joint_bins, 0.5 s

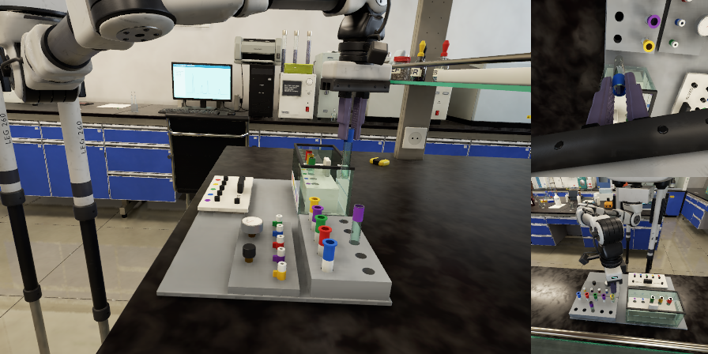R joints 29 105 -87 79 105 -96 -74, 809 120 208, 0 0 -100, -82 -58 0, 14. Torso joints 657. Base. Camera 845 -494 302, -29 91 -30, 95 31 4

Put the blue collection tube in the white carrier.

108 135 130 153 138 132 174 27 127 128 128 128
